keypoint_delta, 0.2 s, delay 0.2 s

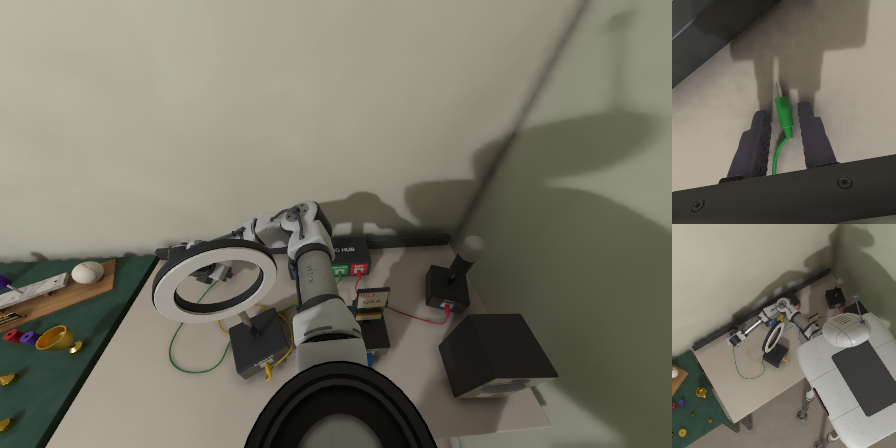R -392 677 446, 3 91 41, 95 10 -29, 26. Base. Camera 694, 0 70 72, 100 0 0

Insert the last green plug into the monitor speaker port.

R500502500524503493476497508
